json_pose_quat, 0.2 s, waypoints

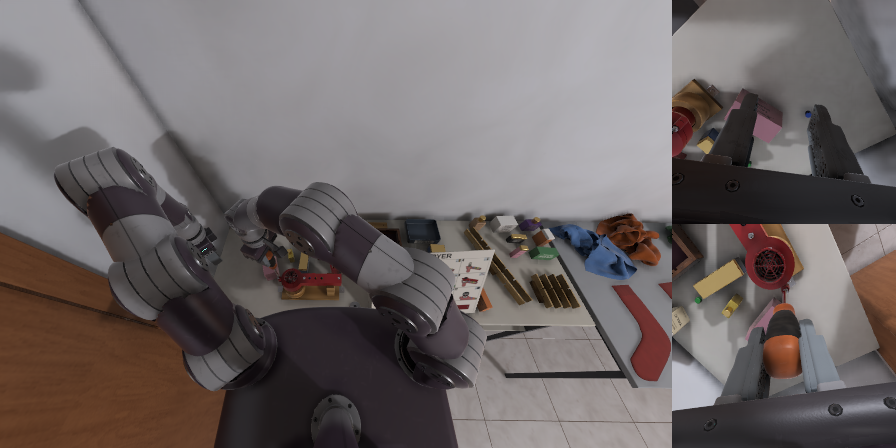R 325 213 1078, 1 -1 -100, -93 37 -1, 29. L 362 422 1017, -1 -1 -100, 74 68 -1, 46. Base. Head 0 56. Camera 13 3 1729, 56 0 -83, 0 -100 0
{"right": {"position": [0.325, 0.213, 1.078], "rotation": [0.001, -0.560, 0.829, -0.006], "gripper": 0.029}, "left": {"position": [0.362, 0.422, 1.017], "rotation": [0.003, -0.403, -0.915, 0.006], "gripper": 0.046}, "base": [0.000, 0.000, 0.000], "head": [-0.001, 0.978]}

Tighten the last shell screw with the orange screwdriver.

{"right": {"position": [0.327, 0.213, 1.078], "rotation": [0.004, -0.745, 0.667, -0.006], "gripper": 0.018}, "left": {"position": [0.362, 0.422, 1.018], "rotation": [0.001, -0.404, -0.915, 0.000]}, "head": [-0.005, 0.976]}
